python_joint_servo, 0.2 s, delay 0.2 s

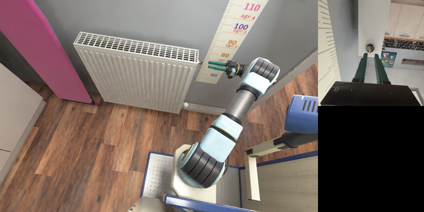R joints 117 72 -1 66 70 109 -142, 95 -719 818, 100 -1 1, 1 100 0, 21. Torso joints 546. Camera 317 -35 1532, 4 -45 -89, -99 -16 4
arm.servo_j([2.046, 1.250, -0.016, 1.161, 1.223, 1.897, -2.473])
arm.gripper.move(0.021)
torso.move(0.546)

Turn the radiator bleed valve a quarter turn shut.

arm.servo_j([1.989, 1.230, -0.027, 1.214, 1.252, 1.854, -2.495])
arm.gripper.move(0.016)
